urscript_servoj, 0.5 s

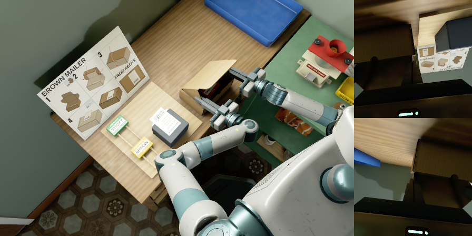R joints -13 34 -16 113 -15 -20 43, 583 -281 965, 94 20 -27, -21 98 -2, 2. L joints 41 -3 -104 90 -31 -111 103, 540 -90 963, 95 18 -27, -18 98 1, 2. Torso joints 913. Base. Camera 187 300 2069, 28 -22 -93, -60 -80 1
servoj([-0.2192, 0.5887, -0.2847, 1.9737, -0.2653, -0.3414, 0.7578]) # right
rq_move(251) # right
servoj([0.7084, -0.0501, -1.8212, 1.5757, -0.5382, -1.9320, 1.7946]) # left
rq_move(251) # left
set_torso([0.913])
set_base([0.000, 0.000, 0.0000])

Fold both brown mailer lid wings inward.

servoj([-0.2184, 0.6040, -0.2968, 1.9680, -0.2591, -0.3346, 0.7550]) # right
rq_move(255) # right
servoj([0.7128, -0.0458, -1.8197, 1.5836, -0.5306, -1.9256, 1.7868]) # left
rq_move(198) # left
set_base([0.000, 0.000, -0.0002])
